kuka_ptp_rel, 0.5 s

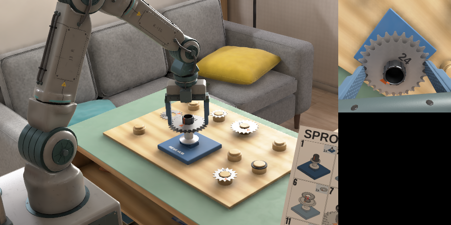R joints -9 19 -14 114 7 47 -54, 500 -19 112, 1 1 -100, 71 -70 0, 97. Torso joints 530. Base. Camera -430 -1121 850, 55 71 -44, 77 -64 -6

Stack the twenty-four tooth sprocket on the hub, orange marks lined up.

PTP_REL {A1 0.01, A2 0.14, A3 0.02, A4 -0.02, A5 0.02, A6 -0.07, A7 -0.02}
GRIP(110.0)
